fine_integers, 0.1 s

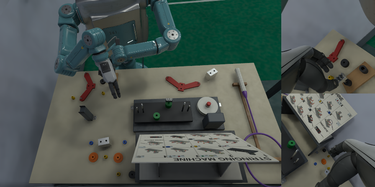R 556 -110 318, 0 0 -100, 100 0 0, 96, tips 15 -12 123, 21 106 124, 4 106 125. L 348 -143 128, 0 0 -100, 29 96 0, 30, tips 15 -24 124, 24 -69 125, 7 -69 126. Base. Camera 990 -58 972, -47 6 -88, 29 95 -9
55630,-11003,31806,22218,22208,-12,9600,1502,-1201,12308,2122,10562,12425,404,10632,12533,34828,-14270,12807,4671,31026,-41,2996,1496,-2416,12416,2384,-6930,12545,668,-6894,12553,0,0,0

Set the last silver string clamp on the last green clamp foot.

55629,-11018,31799,22216,22208,-4,9600,1500,-1198,12309,2123,10560,12426,402,10630,12534,34829,-14270,11807,4806,31005,-41,2829,1496,-2616,12416,2384,-6830,12545,668,-6794,12553,-2,24,-2
